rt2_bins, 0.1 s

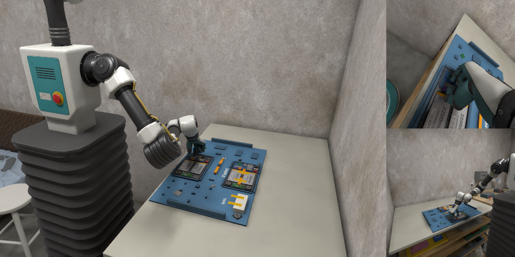R 308 -371 20, -15 2 -99, 99 -7 -15, 6, tips 18 32 106, 18 62 108, 6 44 72, -10 41 63, -21 39 59. Base. Camera -761 -780 682, 86 32 -40, 36 -93 0

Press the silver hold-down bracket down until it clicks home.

0 128 128 128 128 128 128 238 128 128 128 128 128 128 128 128 128 128 128 129 128 128 128 128 128 128
